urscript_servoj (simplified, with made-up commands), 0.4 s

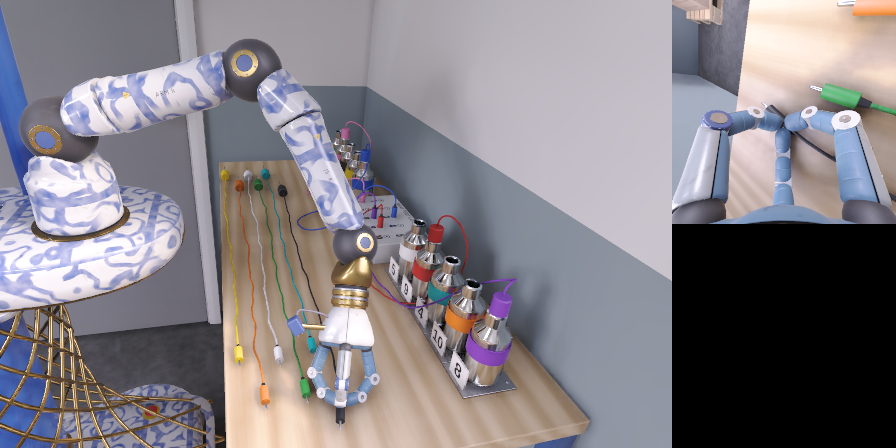R joints 9 65 -25 88 -31 33 -63, 466 -370 7, -21 -59 -78, 26 73 -63, 7, tips 0 -12 131, 9 4 132, -11 5 131. Torso joints 556. Base. Camera 317 -791 559, 25 85 -47, 97 -25 6
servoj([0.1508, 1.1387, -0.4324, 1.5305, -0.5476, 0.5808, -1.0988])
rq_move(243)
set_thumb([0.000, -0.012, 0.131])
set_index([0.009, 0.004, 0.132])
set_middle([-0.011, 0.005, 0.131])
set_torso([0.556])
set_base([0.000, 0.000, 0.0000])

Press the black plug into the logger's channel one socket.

servoj([0.1384, 1.0697, -0.4319, 1.5682, -0.5512, 0.6120, -1.1192])
rq_move(255)
set_thumb([0.000, -0.009, 0.130])
set_index([0.005, 0.003, 0.129])
set_middle([-0.006, 0.004, 0.129])
set_base([0.000, 0.000, 0.0002])
